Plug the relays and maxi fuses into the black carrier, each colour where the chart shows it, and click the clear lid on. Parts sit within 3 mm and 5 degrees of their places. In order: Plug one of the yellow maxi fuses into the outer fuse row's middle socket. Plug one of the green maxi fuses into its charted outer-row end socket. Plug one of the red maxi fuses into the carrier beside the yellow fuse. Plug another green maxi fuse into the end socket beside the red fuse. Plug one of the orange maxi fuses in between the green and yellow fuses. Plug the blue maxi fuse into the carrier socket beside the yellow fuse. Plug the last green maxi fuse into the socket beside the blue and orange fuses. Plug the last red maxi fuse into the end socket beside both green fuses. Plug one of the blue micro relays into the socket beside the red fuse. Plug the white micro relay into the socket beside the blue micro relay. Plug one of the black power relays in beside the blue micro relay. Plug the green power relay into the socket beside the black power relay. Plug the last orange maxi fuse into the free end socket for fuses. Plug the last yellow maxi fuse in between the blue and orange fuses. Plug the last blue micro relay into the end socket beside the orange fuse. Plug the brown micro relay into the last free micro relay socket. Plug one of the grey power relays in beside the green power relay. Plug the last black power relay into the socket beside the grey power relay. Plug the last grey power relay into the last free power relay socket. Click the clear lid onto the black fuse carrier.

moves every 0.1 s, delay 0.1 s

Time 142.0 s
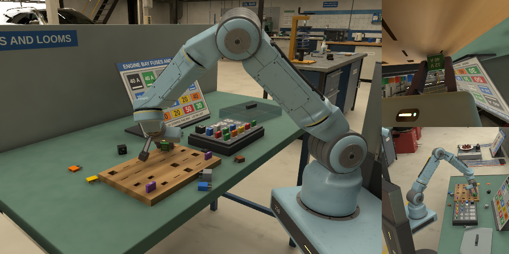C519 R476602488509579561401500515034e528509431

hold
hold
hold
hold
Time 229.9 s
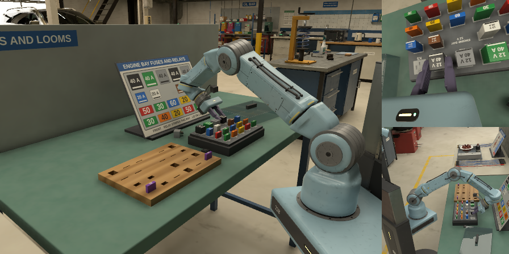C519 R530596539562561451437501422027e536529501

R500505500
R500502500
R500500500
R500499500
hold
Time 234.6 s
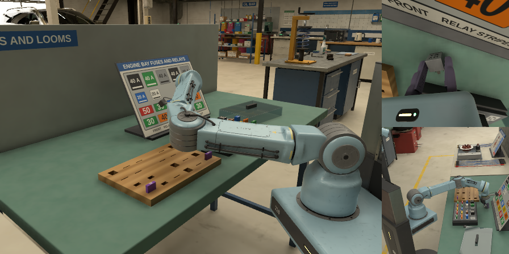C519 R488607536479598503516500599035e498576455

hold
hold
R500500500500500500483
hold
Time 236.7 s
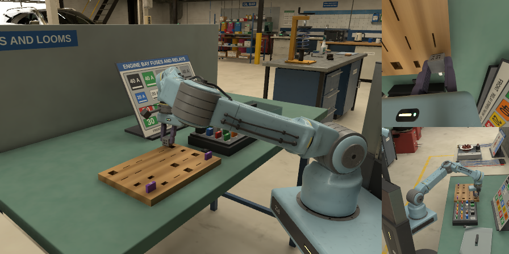C519 R477600492490598482413500549027e504547423

R499508495
R500502499500499500500
hold
hold
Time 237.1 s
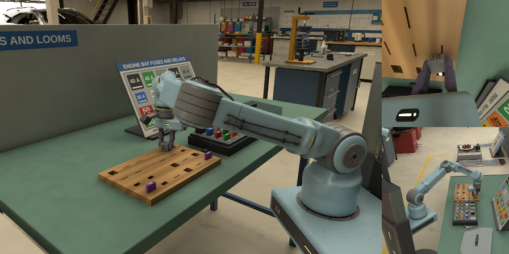C519 R477602488492598481408500540027e505547420

R500500500500500500500
hold
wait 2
R500500500500500500510
R500501501500501500507
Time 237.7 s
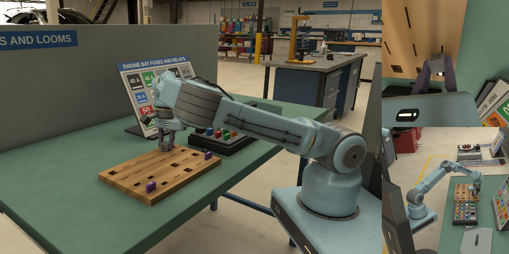C519 R476602488492598481408500540027e505547420

R499501501
hold
hold
R499500500
hold
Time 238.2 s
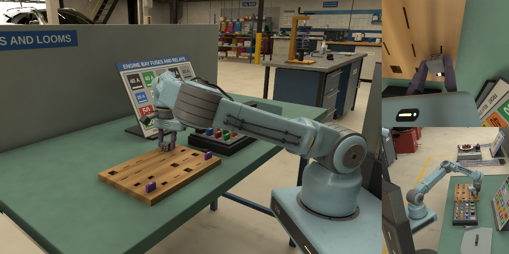C519 R476603488492598481408500540034e504547420

R499500500504500498500
R501499500509500496500
R501499500516500493500
R501499501523500490500
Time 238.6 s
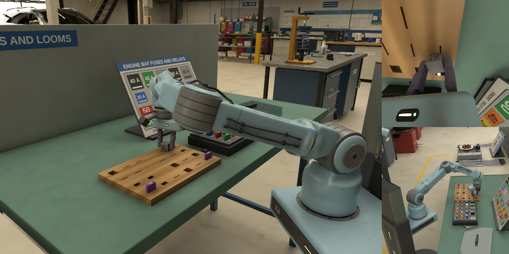C519 R476602488494599487408500540034e504550417

R500500500527500488500e499546465
R501500500529500487500
R500500501528500487500
R500500501527500488500e504555479
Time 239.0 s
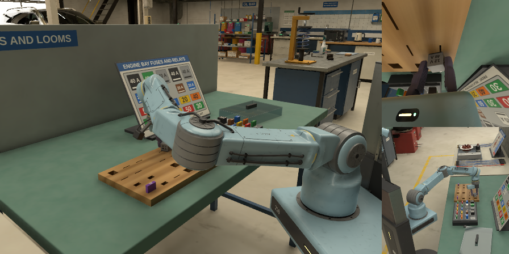C519 R477602489511596525408500540034e504568403

R500501501522499490500
R500502500516499493500
R501501501508500496500
hold
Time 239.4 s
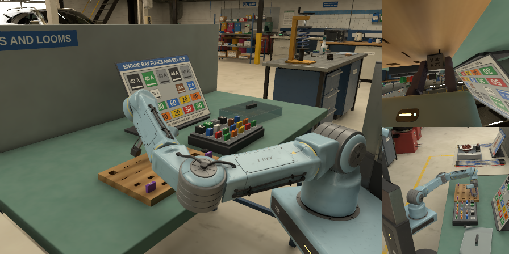C519 R476602489523581554408500539034e507586396

hold
hold
R500501500500500500484
hold
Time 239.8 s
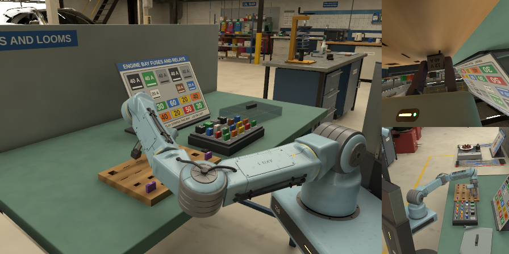C519 R477602489525579556408500540034e507588396

hold
hold
hold
R500497500
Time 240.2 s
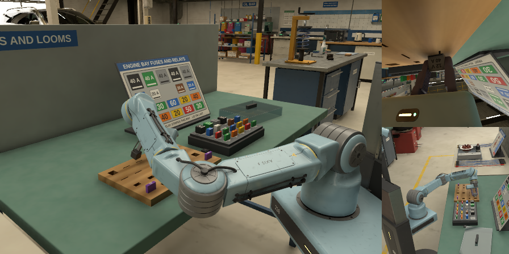C519 R477603489525579556408500540027e507588396

R500492500
R501482502499499501500
R504472505497497502500
R513469513491492503500e498457507
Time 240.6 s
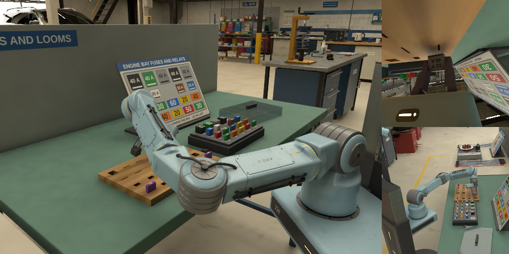C519 R477599489524579556408500539027e506584396

R522473522484486505500e499442514
R529482529479482506500e500431527
R532491532476480505500e502429540
R534496533475479503500e505431554
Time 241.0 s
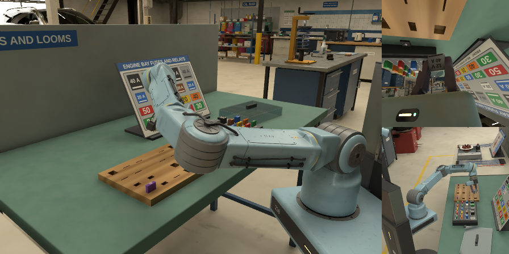C519 R485588498509591540402500521027e506560403

R535496534474479501500e512431566
R534496532474479499500e518438573
R534496532475479497500e522450577
R534496532476480495500e524464577
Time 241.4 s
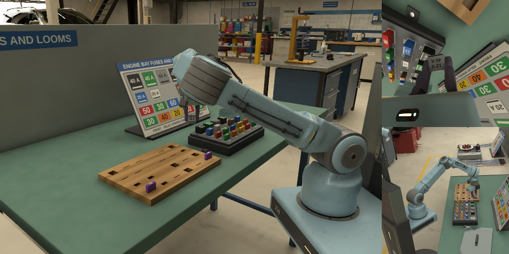C519 R500586513500600503401501489027e510531430

R533496531477480494500e524477574
R533496531478480492500e524488571
R534496530478481490500e523498566
R534496530479481489500e521507561
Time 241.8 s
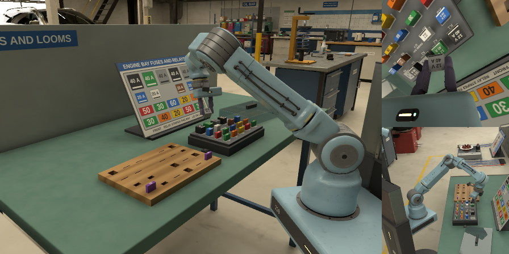C519 R514585526514594470409500459027e520520463

R533496530481482488500e518512555
R532497529483482487500e516516549
R530498527485483487500
R526501524487485487500
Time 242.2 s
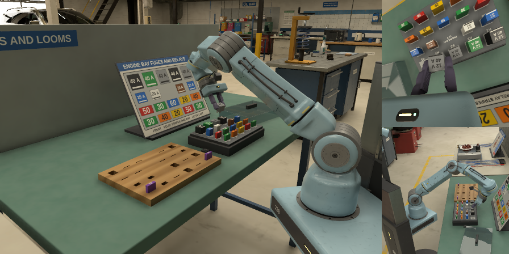C519 R528583540540578452424500435027e528524487

R521510518490489489500
R514519512494492492500
R507524506
R502523502
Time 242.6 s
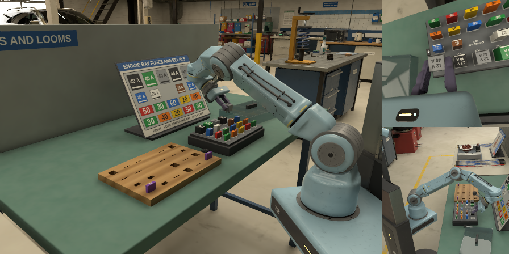C519 R537587548560563450436500423027e530533498

R500513500500500500500
hold
hold
hold
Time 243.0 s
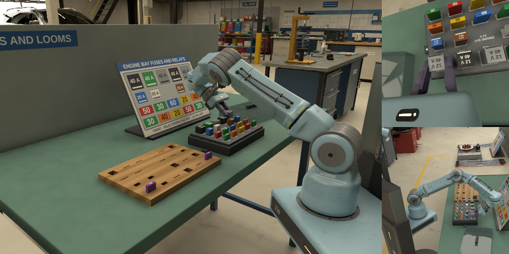C519 R538593548561562450437500422027e529536499

R500501499
R500502499499499500500
R500504500
R500505500
R500506500
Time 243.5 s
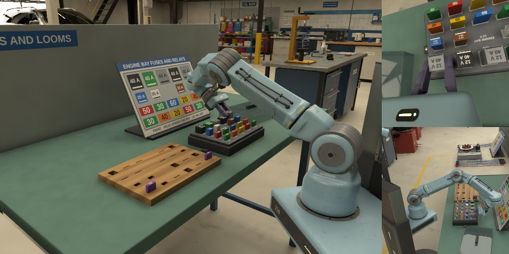C519 R538594548562561451438499422027e529537499

R500506500
R500507500
R500508500
R500509500
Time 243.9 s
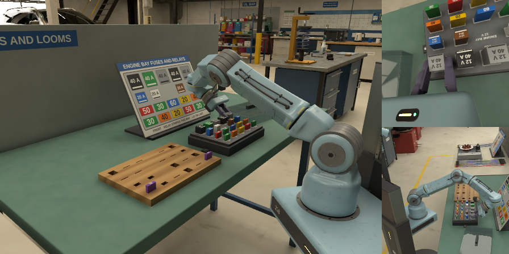C519 R538595548562561451438500422027e528538499

R500508500
R500503500
R500500500
R500499500
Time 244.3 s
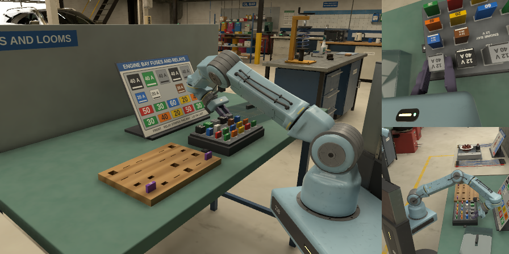C519 R538597548562561451438500422027e528538500

hold
hold
R500499500500500500510
R500499500500500500506
hold
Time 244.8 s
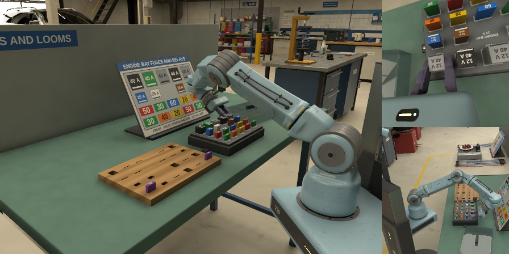C519 R538597548562561450438499422027e528538499

hold
R500500500
R499500499
R498494500
R495481502
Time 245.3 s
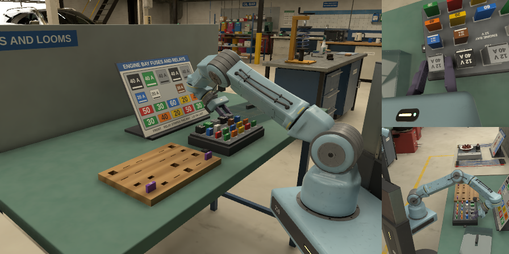C519 R538596548562561450438499422033e528538499

R495472506501499501500
R500474511503495503500
R507481515504490505500
R514490518505485508500e505484492
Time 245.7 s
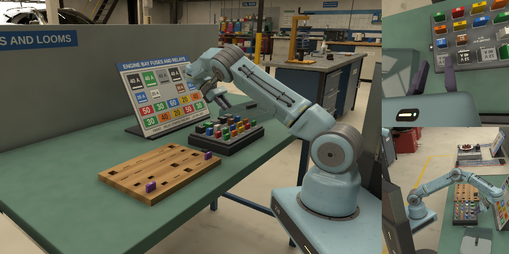C519 R537586551562565456442500418033e531534499

R519496521506481510500e508479490
R522498525506478513500e514473491
R524498528506476515500
R527498531505473517500
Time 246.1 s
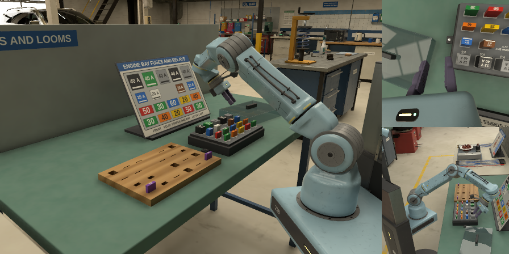C519 R545584561559578479469499405033e535525496

R530497534504469519500
R533496538501467522500
R534496540499466523500
R534496540497467521500
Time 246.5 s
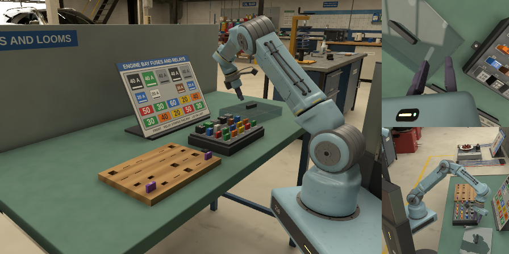C519 R558583577537593504514498401033e551512497

R532496537495469519500
R528499533493472517500
R526503530492474515500
R518511522493481511500
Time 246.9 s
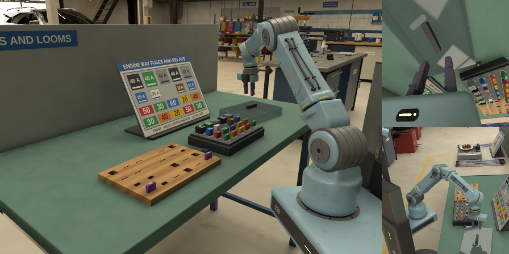C519 R571582592509600505556499417033e572511509

R510519513496490506500
R503515505498496503500
R501506501
hold
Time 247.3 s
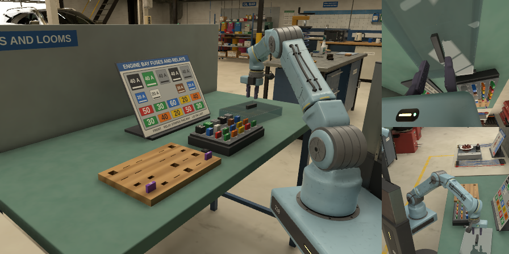C519 R574587597500600500567500426033e581518517

hold
R498508502501501499490
R496518503
R496524503
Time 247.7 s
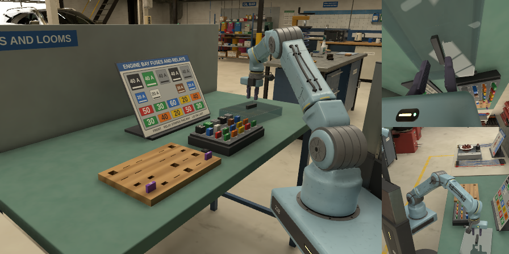C519 R574590597500600500567500426027e580518518

R498523501
R499517500
R500508500
R500502500
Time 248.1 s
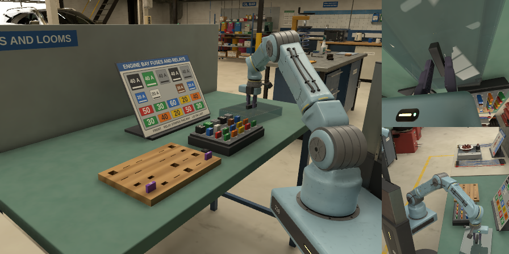C519 R573598598501600500567500426023e579522520

hold
hold
R500500500500500500484
hold
hold
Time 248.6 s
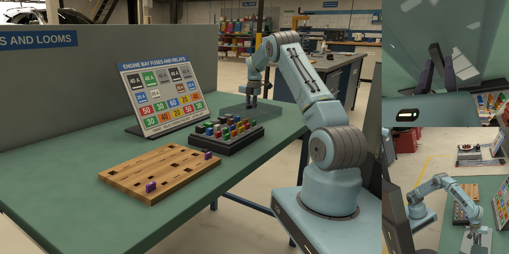C519 R573598598501600501567500425021e579522520

hold
hold
hold
R500491498
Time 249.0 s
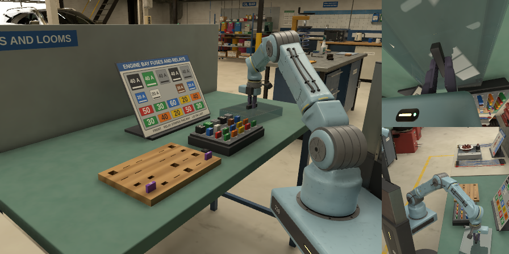C519 R573598598501600501567500426014e579522520

R499475496
R495458488
R488448476500499500500
R481455463500497500500
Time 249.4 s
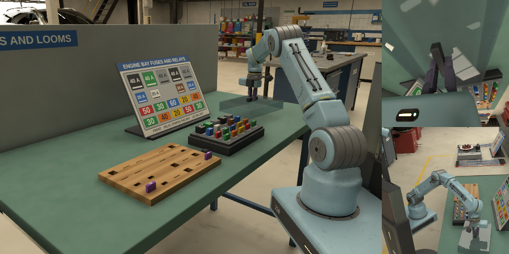C519 R572586594501600500567500425014e579517516

R477473454500496500500
R474488449499497500500
R473492447499497500500
R473493447500496500500
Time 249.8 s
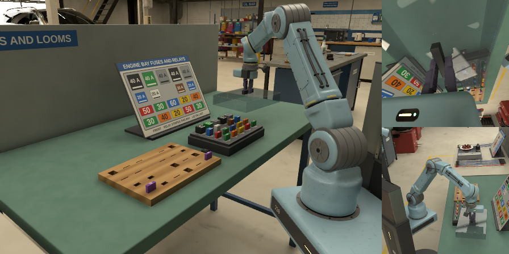C519 R562575574501600500570500429014e577501499

R473493447500496501500
R473493447499497501500
R474493447499497500500
R474493447500497500500
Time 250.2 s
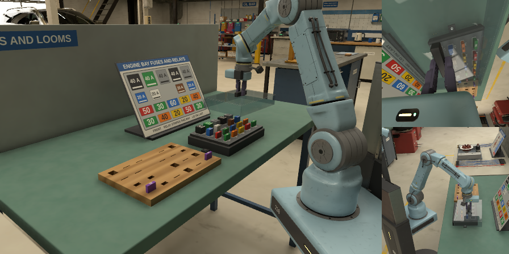C519 R551573551500600500574500432014e577491482

R473493447500496500500
R476494452
R479496459499497500500
R485506470
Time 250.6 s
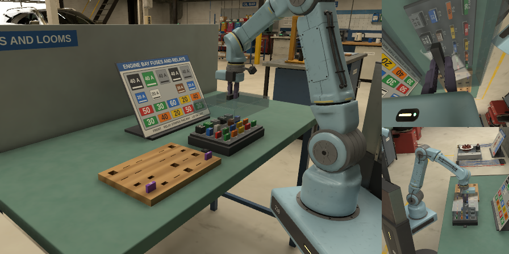C519 R540570529500600500577500436014e579485467

R491524484500499500500
R496535494
R499534498
R500523499
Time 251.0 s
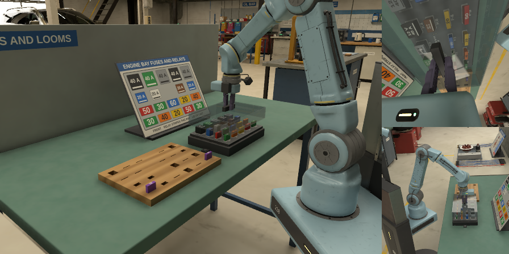C519 R537581522501600500578499437014e577485465

R500510500
hold
hold
hold
R500499500501500501500
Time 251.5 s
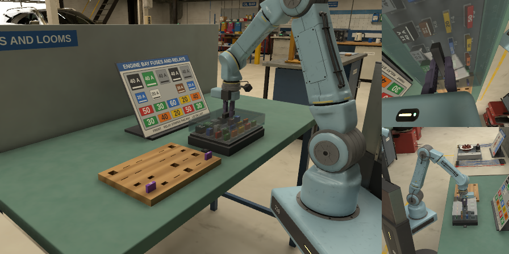C519 R537586522500600500578500437014e575486468

R500499498503500501500
R501500497504500500500
R501502497
R500503501
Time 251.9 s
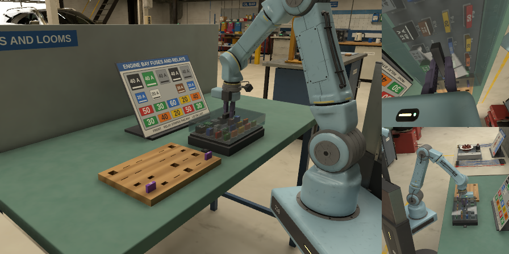C519 R537586521500600504578503437014e575486466

R499502503
R499501504499500500500
R500502503497500500500
R500504502
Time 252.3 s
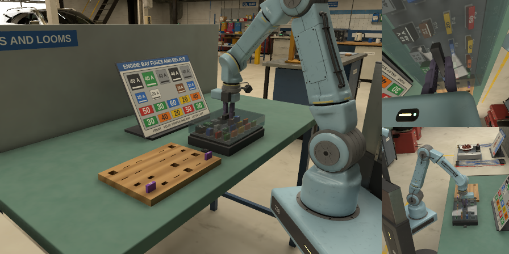C519 R537587522500600502578501437014e574486468

R500504501499500500500
R500504500
R500503500
R500501500
